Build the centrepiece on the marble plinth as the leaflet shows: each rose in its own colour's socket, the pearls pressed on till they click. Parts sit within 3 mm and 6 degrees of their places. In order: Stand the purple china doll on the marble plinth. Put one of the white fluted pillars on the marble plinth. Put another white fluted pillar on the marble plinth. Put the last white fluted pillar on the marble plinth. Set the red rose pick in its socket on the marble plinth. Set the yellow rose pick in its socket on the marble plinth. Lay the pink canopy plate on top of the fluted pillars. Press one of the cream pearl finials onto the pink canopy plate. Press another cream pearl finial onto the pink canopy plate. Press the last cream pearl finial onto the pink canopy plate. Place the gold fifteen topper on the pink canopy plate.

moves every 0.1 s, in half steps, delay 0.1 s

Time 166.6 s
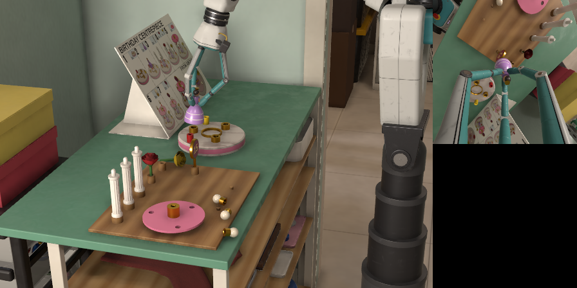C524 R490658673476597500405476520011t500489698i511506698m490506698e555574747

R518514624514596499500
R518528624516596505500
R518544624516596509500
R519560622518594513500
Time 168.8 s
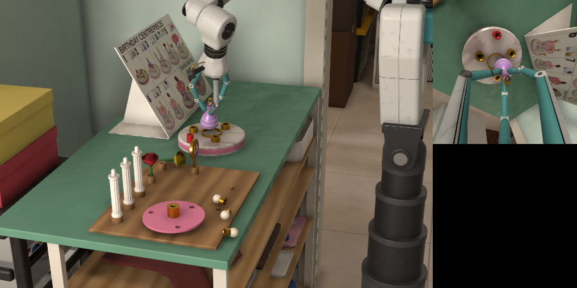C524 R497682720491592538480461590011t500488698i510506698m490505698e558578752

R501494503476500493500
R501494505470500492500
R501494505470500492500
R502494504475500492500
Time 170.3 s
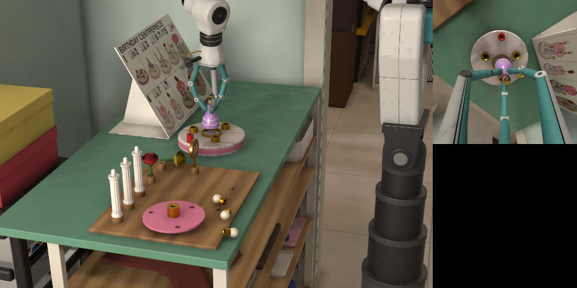C524 R497682720497599517479483596011t500489698i510506698m490505698e565583761

R502512497496500500500
R501512498496500500500
R501510498496500500500t500508497i490495496m510495496
R501512498
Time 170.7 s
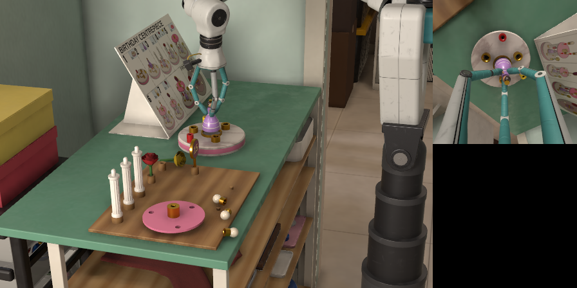C524 R497685720498599515479485597011t500489698i510506698m490505698e565585762

R502512497
R502512497
R502510497
hold
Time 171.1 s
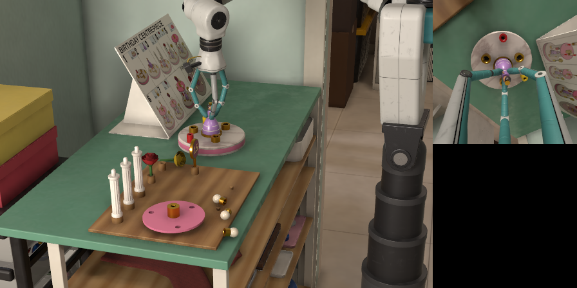C524 R497687720498599513479487597011t500489697i510506698m490506698e565586762

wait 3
Rt500503499i495497498m505497498
Rt500499500i500500501m500500501
Ri501500500m499500500
Rt500499500i501501500m499501500
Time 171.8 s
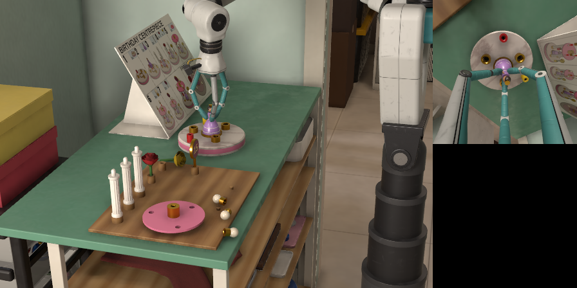C524 R497688720498599513479487597013t500488698i511507699m488506699e565587762

R501498498t500498500i502501499m499501499
Rt500497500i502501500m498501500
Rt500492501i507504500m493504500
Rt500492502i507504501m493505501
Rt500493502i506503501m494504501
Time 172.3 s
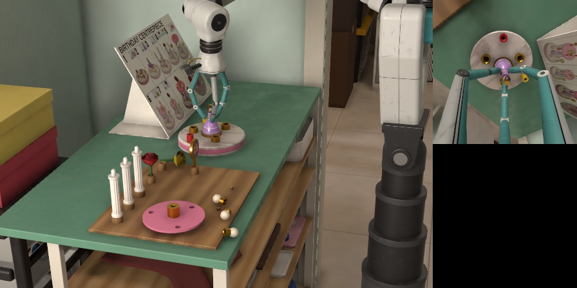C524 R497688720498599513479487597029t500479699i518511699m482510699e565587762

Rt500497501
Rt500498500
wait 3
R501494498t500505500i495497500m504497500
R501490498t500508500i493496500m507496500
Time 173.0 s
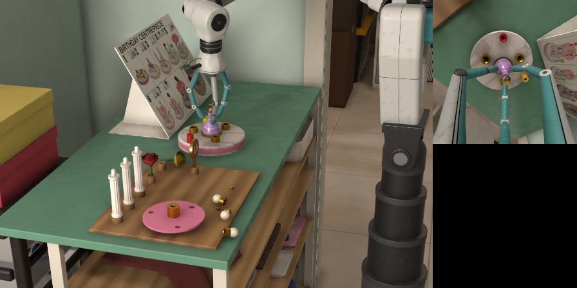C524 R497688720498599513479487597035t500476700i520512700m479512700e565587762

Rt500512500i491495500m510494500
Rt500504499i494497498m506497498
Rt500501500i498499500m501499500
Rt500502500i499499500m501499500
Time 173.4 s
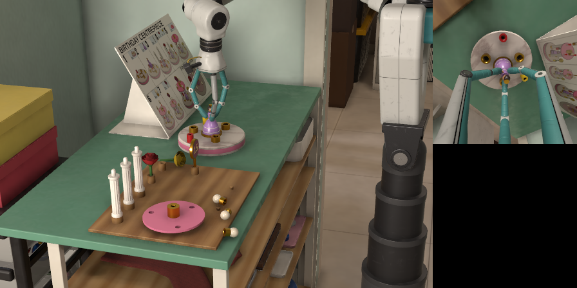C524 R497687720498599513479487597015t500485699i512507699m488507699e565586762

Rt500507498i494496498m507496498
Rt500510497i488493496m513493496
Rt500511496i486492494m514492494
hold
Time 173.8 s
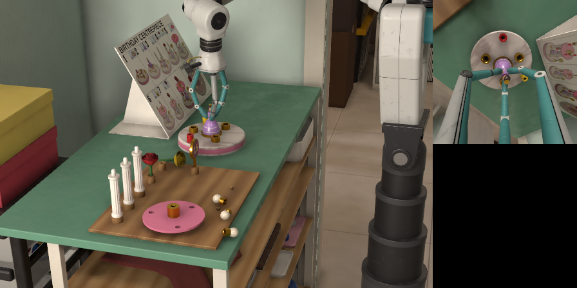C524 R497687720498599513479487597011t500488699i511506699m489506699e565586762

R502496497500494500500
R502496497500488500500t500509497i487493495
R502496497500484500500
R503496499500484500500
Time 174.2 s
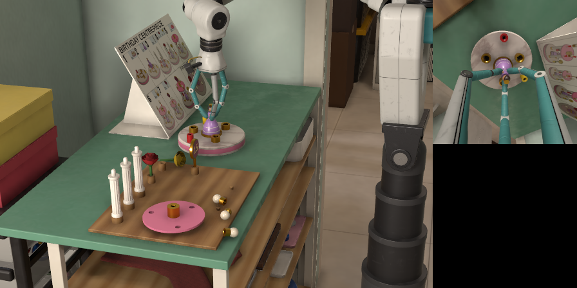C524 R497687720497599513474487596011t500488699i510506699m489506699e566586763

R503498499500488500500
Rt500507497i490495496m510494496
Rt500502499i497498499m503498499
Rt500499500i501500500m499500500
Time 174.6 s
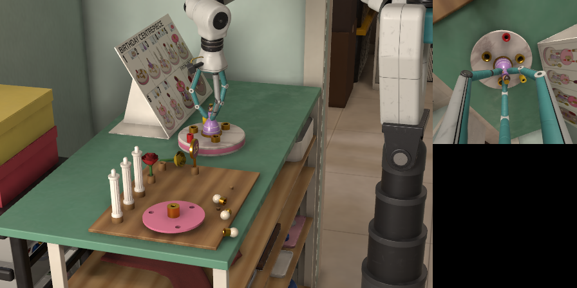C524 R498687720497599513470487594012t500488698i511506699m489506699e566587763

R500496496t500499500i501501500m499501500
Rt500498500i501501500m499501500
Rt500498500i502501500m498501500
Rt500495500i505503500m496503500
Rt500491501i508505500m493504500
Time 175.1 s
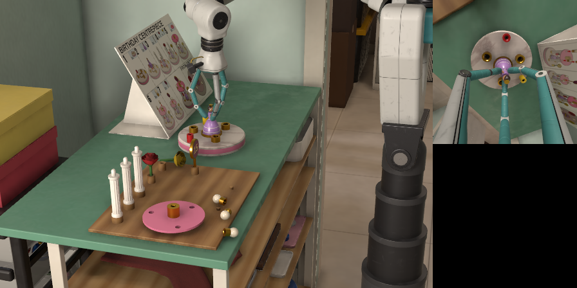C524 R497687720496599513469487594020t500484699i514508699m486508699e566586763

Rm494504500
hold
Rt500498500m498501500
hold
hold
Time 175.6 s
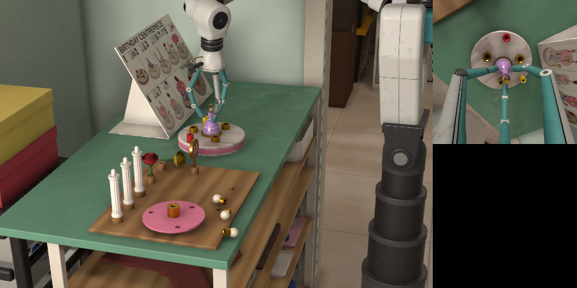C524 R497687720496599513469487594036t500476699i521512699m479512699e566586763

hold
R502480497e504488500
R500458496e507476500
R496426486502496501500
R491406472501490503500t500498500i502501500m498501500
R474408438500474507500
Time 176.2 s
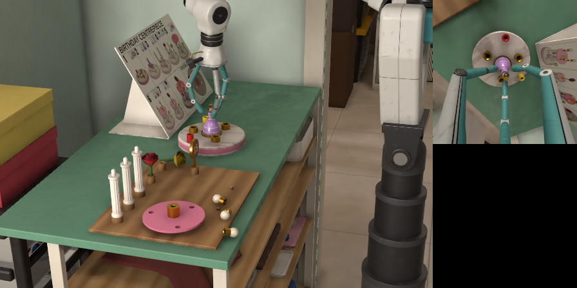C524 R497682720496599513469487594036t500476699i521512699m479512699e567583763

R457424403501460510500
R444446377502448513500
R436460363504444514500e439484434
R435470358504442516500e437488429
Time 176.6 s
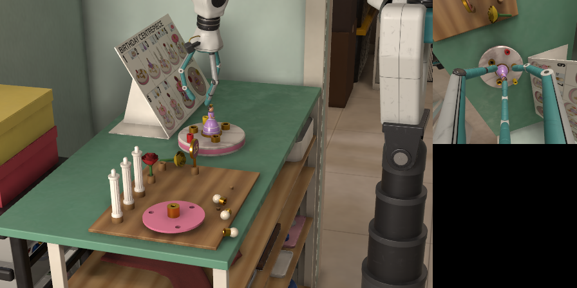C524 R490668705488599512450484585040t500474699i522513699m477513700e560577754

R435476358504442516500e437488421
R436480356506440517500
R435484358508440518500
R436488356510442518500
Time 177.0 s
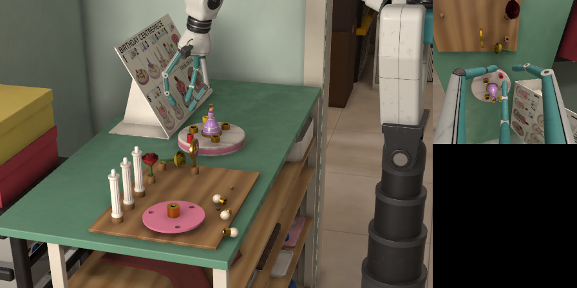C524 R479665685478597509430478567040t500474699i522513699m477513700e552575744

R435492358512442519500
R434496355514442520500
R435502358516444521500
R437508361517446522500
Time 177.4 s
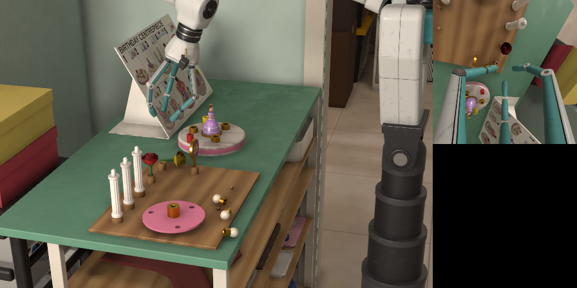C524 R466663660465593506413465536040t500474699i522513699m477513700e540576724

R443514372517450519500e462514399
R456520398514460515500
R468526428509472512500
R485520459505484507500
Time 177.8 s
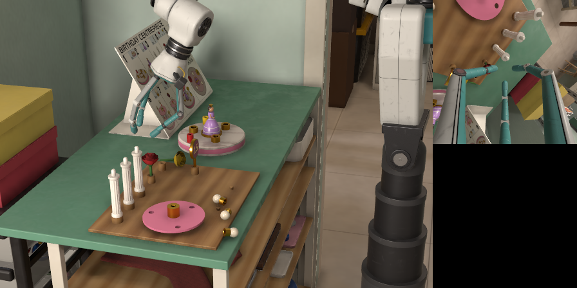C524 R456666641455589504411455510040t500474699i522513699m477513700e535579710

R492512482
hold
hold
hold
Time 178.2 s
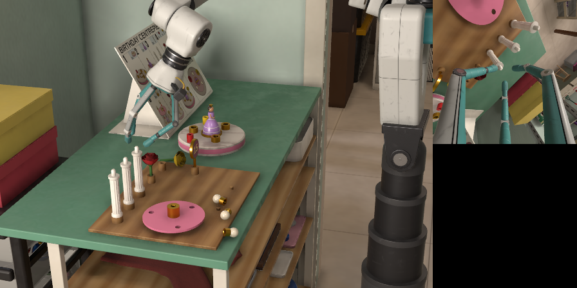C524 R455668637453588503412453505040t500474699i522513699m477513700e534580708

hold
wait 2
R503514499
R504532500
R503556499
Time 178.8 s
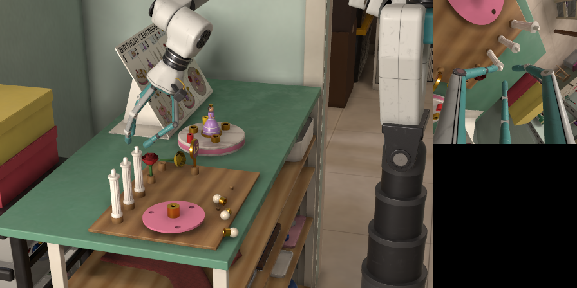C524 R455670637453588502412453505040t500474699i522513699m477513700e534581708

R503570499t500503500i498499500m503499500
R501566498t500505500i496498500m504498500
R501552498t500505500i496498500m504498500
R502530497t500501500i499500500m500499500
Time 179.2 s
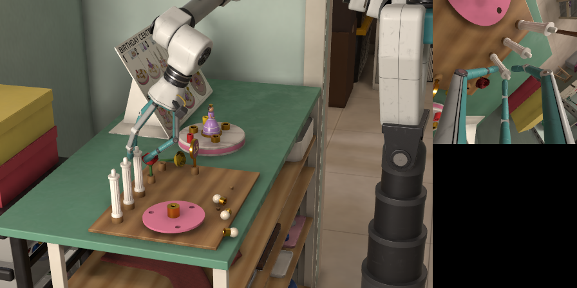C524 R455679638453588502412453505033t500478699i520512699m480512699e533585708

Rt500505499i495497499m506496499
Rt500502500i499499500m502499500
Rt500503499i497498499m504498499
Rt500506498i492495497m508496497
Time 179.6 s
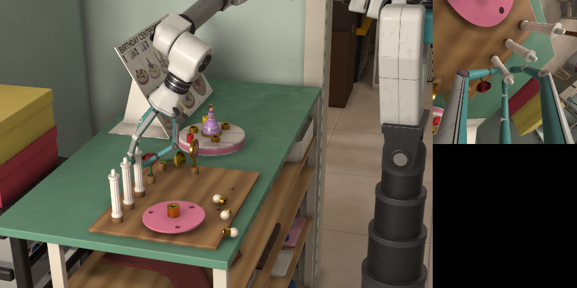C524 R455682638453588502412453505025t500481699i516510699m484509699e532587707

Rt500504501i497498501m503498501
Rt500497502i503502502m501499502
Rt500500499i498499500m502499500
Rt500505497i492495496m508496496
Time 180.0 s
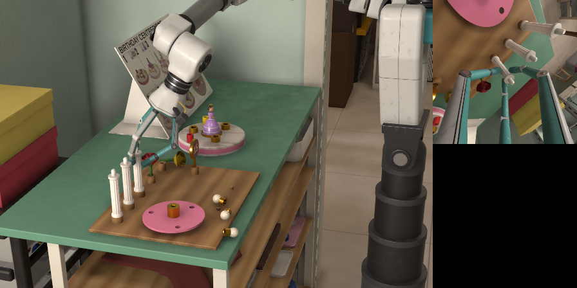C524 R455682637453588502412453505021t500482700i515509700m487507700e532587707

Rt500513496i484491494m514492494
R501498498i486492495
hold
hold
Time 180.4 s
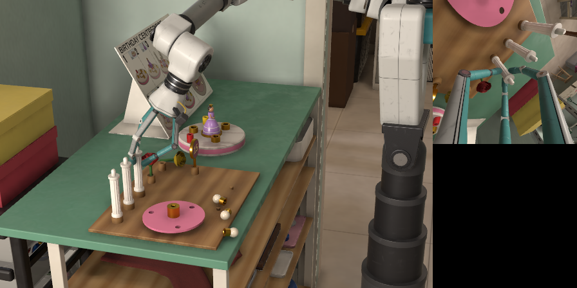C524 R455682638453588502412453505016t500486698i513508698m489507698e532587707

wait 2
R501484498
R501466498
R504438505
R510416518
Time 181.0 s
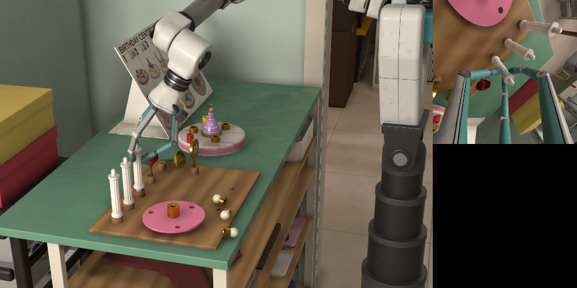C524 R455678638453588502412453505015t500486698i513508698m489506698e533585708

R519400546500498500500
R529396577500496500500
R539404604501494498500
R545418621501494498500
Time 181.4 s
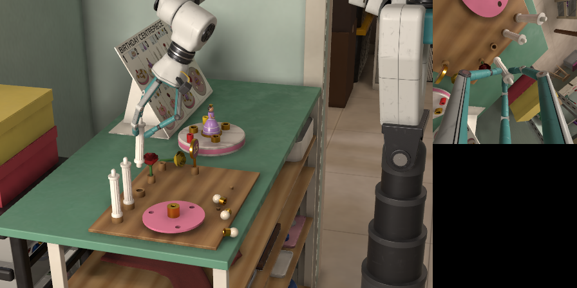C524 R458663648453588502412453503015t500486698i513508698m489506698e538576720

R548434632502492497500
R551448639500492496500e580478628
R553460642500492496500
R552472644500492496500
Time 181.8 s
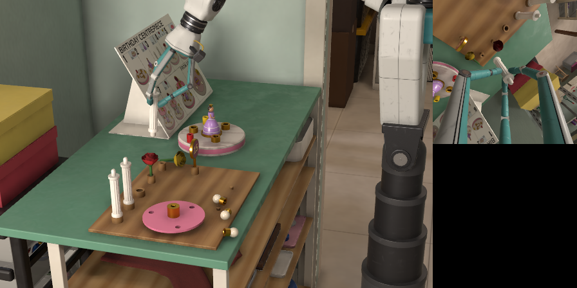C524 R466654670454589500411454499015t500486698i513508698m489506698e551571741

R552482644502492497500
R552492644502492497500
R552502644500492496500e605528606
R552512644500492496500m513494496e607534598
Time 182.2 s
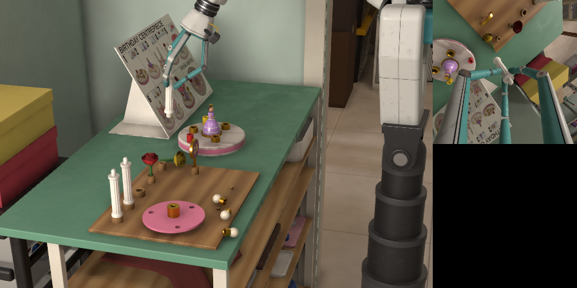C524 R473652691455589498411455495015t500486698i513508698m489506698e563572755

R552526641500492496500e606540588
R550542636502492497500e602550578
R543564620502494497500e587558565
R535578599502494497500e570558550
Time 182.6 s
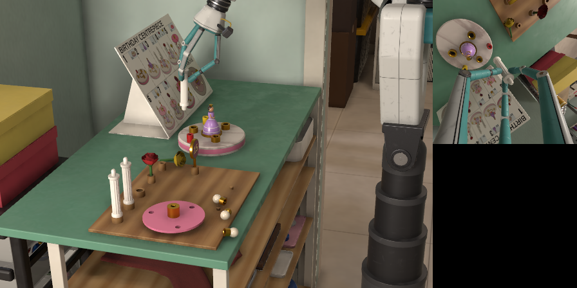C524 R482658716457590496410457491015t500486698i513508698m489507699e583581772

R523578567e545550533
R515568537e526536520
R507542516e511520509
hold
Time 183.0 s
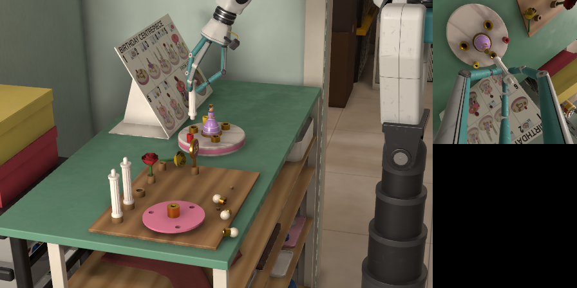C524 R485670725458591495410458489015t500486698i513508698m489507699e588587776

R501506498
hold
Ri486493496
R502498497
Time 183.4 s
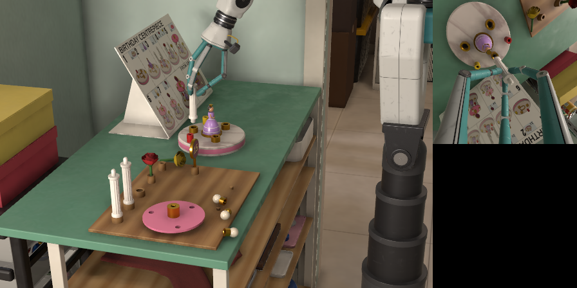C524 R485671725458591495410458489015t500486698i513508698m489507699e588587776

hold
hold
R502500497
R500504496
R499508495
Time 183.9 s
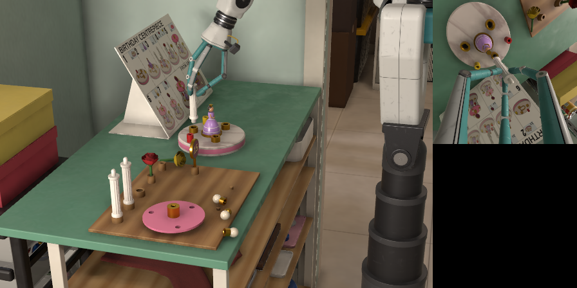C524 R486671725458591496410458489015t500486698i513508699m489507699e588587776

R498512496499500497500
R498512496
R499514497
R500512496
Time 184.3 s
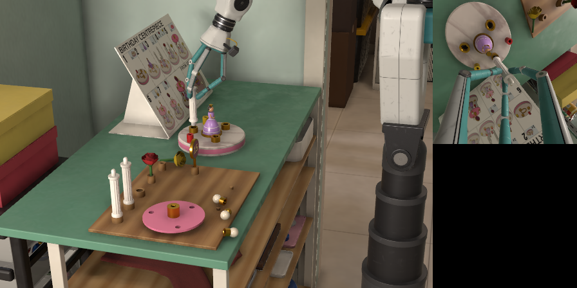C524 R485673725459591495409459489015t500486698i513508699m489507699e587588776

R500512496
R500512496
R502514497
R502514497i486492495m514494495
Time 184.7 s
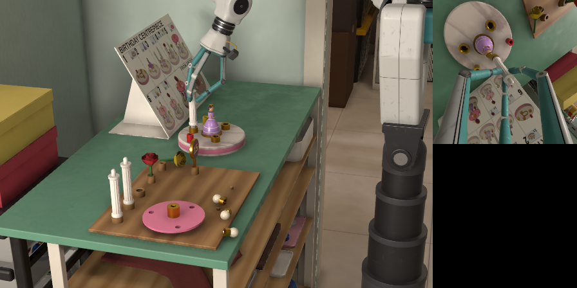C524 R485676725459591495409459489015t500486698i512508699m489507699e586589776

R502514497
R502510497
hold
hold
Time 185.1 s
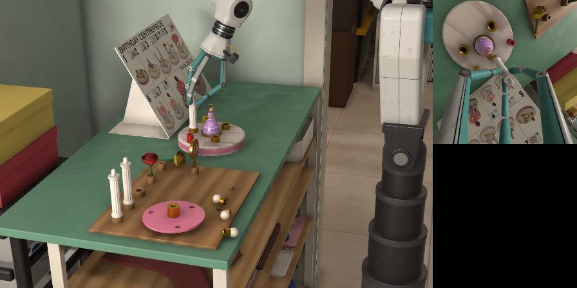C524 R485678725459591495409459489015t500486698i512509699m489507699e586590776

R501502498t500506498i489494496m511495496
Rt500502500i496498499m504498499
Rt500499500i501500500m499500500
Rt500499500i501500500m499500500
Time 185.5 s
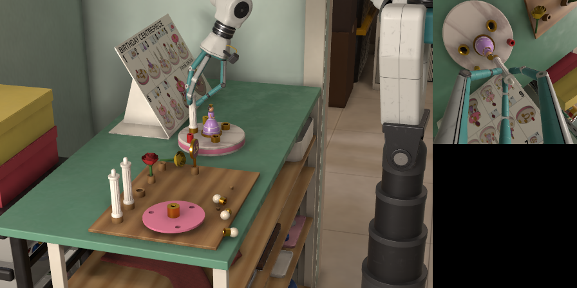C524 R485678725459591495409459489017t500486698i513509699m488508699e586590776

Rt500498500i502501500m499501500
Rt500497500i502501500m498501500
Rt500493500i505502500m494503500
Rt500491501i507503500m491505500
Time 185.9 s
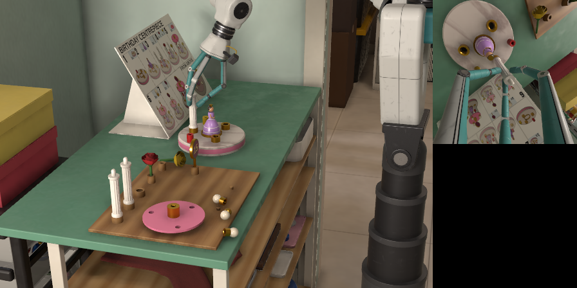C524 R485678725459591495409459489025t500481698i516511699m485510699e586590776

hold
Ri504501500m496502500
Rt500499500
Rt500499500i501500500
hold
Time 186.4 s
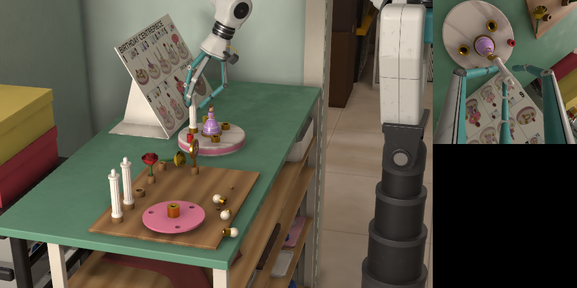C524 R485678725459591495409459489039t500474699i523513700m478513699e586590776

hold
R502478497
R500456496
R497424485
R491406467500498500500e494462490
R479414430500494500500e468460476
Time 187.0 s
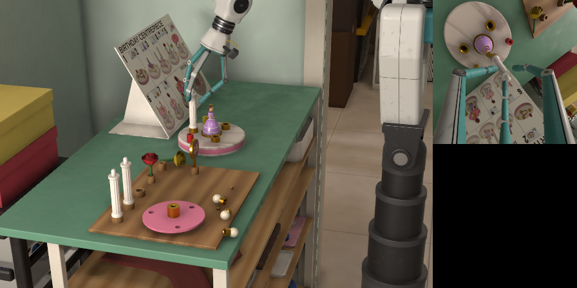C524 R485673725459591495409459489039t500474699i523513700m478513699e587588776

R466434392499492502500e436462458
R455460363501490503500e413466442
R452476349501490503500
R449484345500490504500
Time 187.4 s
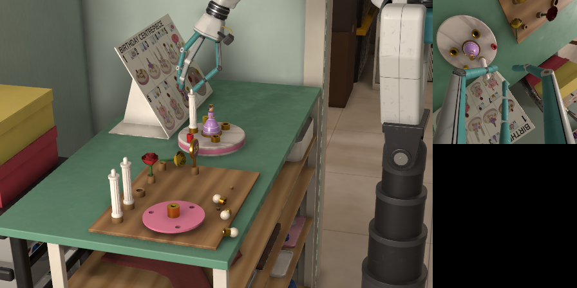C524 R480661711459591493410458486039t500474699i523513700m478513699e578581770

R450488343498488503500
R450492343497488505500
R452496344498488503500e410494408
R452500344499490506500
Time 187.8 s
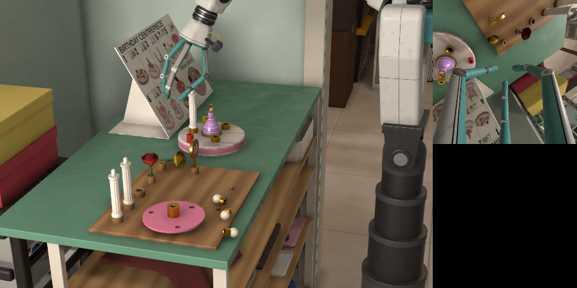C524 R471659683458590490412457480039t500474699i523513700m478513699e558579753

R450500343499490506500
R450504343499490506500
R449506345500488504500
R451510346500488504500
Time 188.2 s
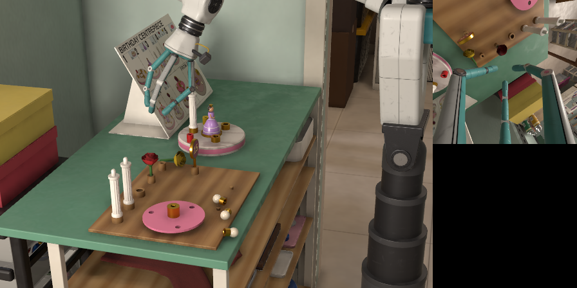C524 R462660659456589487414455476039t500474699i523513700m478513699e544579735

R454514345499488506500
R455520351499490506500e446526378
R458526362497492505500
R467530390498494503500
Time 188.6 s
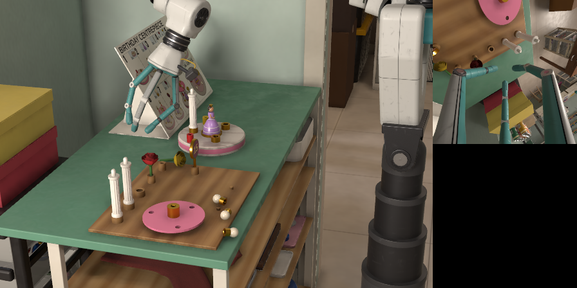C524 R455662637456588485417453471039t500474699i523513700m478513699e537582720

R477530421498494503500
R487522455
hold
hold
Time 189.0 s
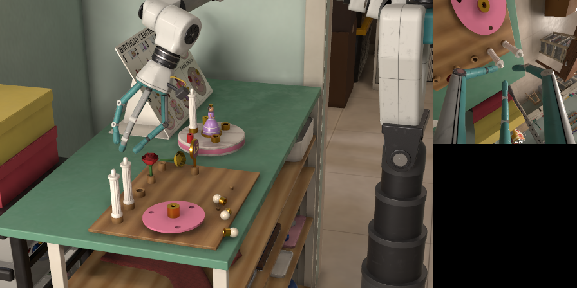C524 R450667622455588483418452469039t500474699i523513700m478513699e532586707

R502500497
hold
hold
hold
hold
